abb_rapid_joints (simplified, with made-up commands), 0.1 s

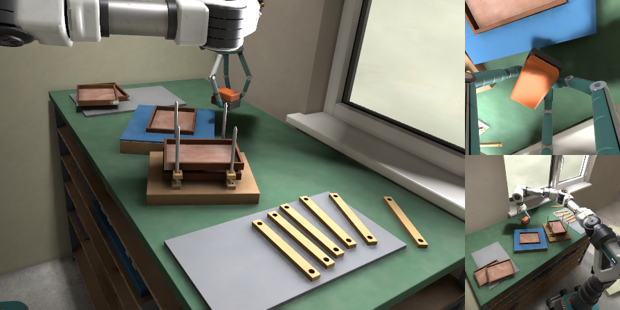R joints 66 88 -57 72 -100 102 -145, 391 -681 908, -17 -8 -98, 61 -79 -4, 35, tips 0 -42 198, 5 14 194, -3 14 193. Torso joints 298. Base. Camera -730 -481 1290, 88 -17 -44, -15 -98 8
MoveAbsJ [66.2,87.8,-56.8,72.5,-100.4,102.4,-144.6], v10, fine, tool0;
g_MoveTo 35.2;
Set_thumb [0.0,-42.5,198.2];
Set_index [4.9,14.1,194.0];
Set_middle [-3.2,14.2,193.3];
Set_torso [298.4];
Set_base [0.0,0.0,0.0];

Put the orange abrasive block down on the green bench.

MoveAbsJ [65.6,84.7,-57.7,59.8,-104.0,99.8,-150.2], v600, fine, tool0;
g_MoveTo 20.3;
Set_thumb [0.0,-7.8,190.4];
Set_index [-10.0,-3.9,185.0];
Set_middle [7.8,-8.8,185.3];
Set_base [-0.1,0.1,0.0];
